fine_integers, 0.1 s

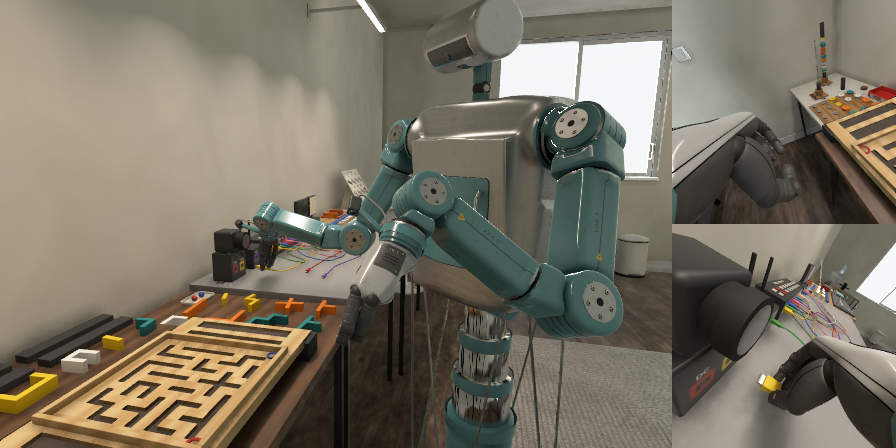R 324 -644 46, 18 -19 -97, -72 -69 1, 11, tips 15 32 124, 21 60 126, 4 56 125. L 540 238 190, 32 -27 -91, -65 -76 0, 10, tips 17 -29 106, 17 -65 108, 7 -44 74. Base. Camera 810 702 436, -48 -86 -18, -87 49 0
32371,-64431,4634,27714,-11759,3617,1067,1504,3217,12450,2139,6003,12558,430,5564,12532,53962,23830,18987,27502,-10072,6118,964,1716,-2944,10645,1746,-6466,10808,662,-4351,7425,0,0,0

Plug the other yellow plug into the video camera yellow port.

33401,-65525,4656,27474,-12002,3573,0,1710,5042,11844,2045,4741,12083,471,5007,12306,53946,23805,19002,27502,-10072,6117,955,1712,-2999,10598,1737,-6443,10804,661,-4359,7444,-8,-11,0
